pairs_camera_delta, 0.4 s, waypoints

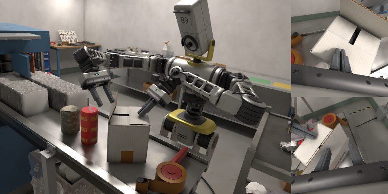R -152 17 782, 47 87 -16, -66 22 -72, 46. L -15 64 817, -69 72 -3, -42 -37 83, 3. Base. Camera 541, 10 -93 -36

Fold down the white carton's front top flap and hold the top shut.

R: position x=+56 y=+40 z=+2 rotation rx=+0.0 ry=-13.7 rz=-6.2 | L: position x=+0 y=+9 z=+0 rotation rx=+0.4 ry=+0.1 rz=-1.2 grip=+4 | base forward=+0 left=+0 turn_left=+0.0
